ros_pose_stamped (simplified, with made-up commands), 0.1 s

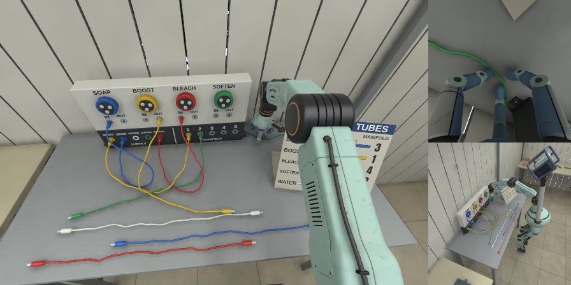R 640 -72 14, 1 -1 -100, -10 100 -1, 26, tips 0 -22 146, 17 10 146, -19 11 146. Base. Head -6 49. Camera 50 202 676, 66 -7 -75, -10 -99 0
pose: {position: {x: 0.6401, y: -0.0722, z: 0.0145}, orientation: {x: -0.049, y: 0.999, z: -0.005, w: 0.007}}
gripper: {position: 0.0262}
thumb: {thumb_x: 0.0000, thumb_y: -0.0216, thumb_z: 0.1462}
index: {index_x: 0.0172, index_y: 0.0103, index_z: 0.1460}
middle: {middle_x: -0.0187, middle_y: 0.0109, middle_z: 0.1463}
base: {forward: 0.0000, left: 0.0000, turn_left: 0.000}
head: {pan: -0.102, tilt: 0.851}

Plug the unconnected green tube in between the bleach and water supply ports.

pose: {position: {x: 0.6227, y: -0.0672, z: 0.0124}, orientation: {x: 0.032, y: 0.999, z: -0.005, w: 0.005}}
gripper: {position: 0.0293}
thumb: {thumb_x: 0.0000, thumb_y: -0.0219, thumb_z: 0.1463}
index: {index_x: 0.0204, index_y: 0.0115, index_z: 0.1471}
middle: {middle_x: -0.0190, middle_y: 0.0108, middle_z: 0.1463}
base: {forward: 0.0000, left: 0.0001, turn_left: 0.000}
